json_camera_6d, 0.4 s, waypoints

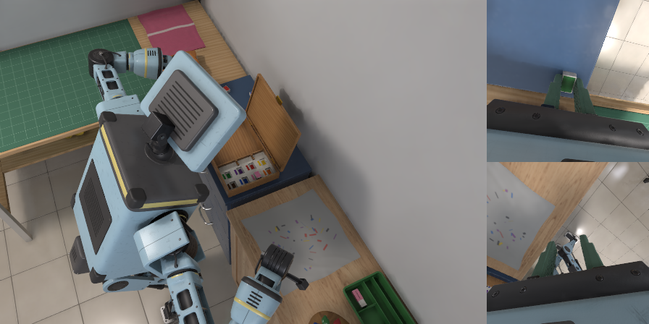R 90 378 1276, 0 56 83, -26 80 -54, 40. L -273 -289 1911, -2 56 83, -91 33 -24, 21. Base. Camera 1445, 1 -56 -83
{"right": {"position": [0.090, 0.378, 1.276], "rotation": [0.965, 0.220, -0.143, -0.262, 0.802, -0.537], "gripper": 0.040}, "left": {"position": [-0.273, -0.289, 1.911], "rotation": [0.404, 0.763, -0.504, -0.915, 0.327, -0.238], "gripper": 0.021}, "base": [0.000, 0.000, 0.000]}

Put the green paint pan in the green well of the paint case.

{"right": {"position": [0.090, 0.378, 1.276], "rotation": [0.965, 0.220, -0.143, -0.262, 0.802, -0.537], "gripper": 0.040}, "left": {"position": [-0.271, -0.304, 1.883], "rotation": [0.404, 0.764, -0.504, -0.915, 0.326, -0.238], "gripper": 0.000}, "base": [0.000, 0.000, 0.000]}
